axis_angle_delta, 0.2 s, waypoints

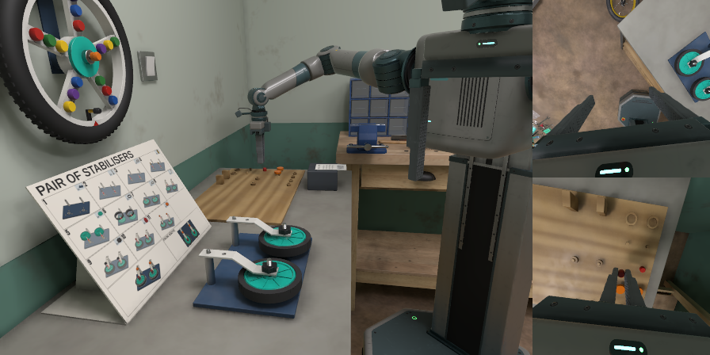R 268 -737 76, 0 0 -100, -70 -72 0, 16. L 562 299 305, 0 0 -100, 26 -97 0, 128. Base. Camera 978 519 442, -48 -83 -29, -86 51 -4

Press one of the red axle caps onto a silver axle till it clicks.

right position: 2.6 4.7 4.4; rotation: 0.72 0.63 0.28 0.2; gripper: 0.0
left position: 0.0 0.0 0.0
base: 0.0 0.0 0.0
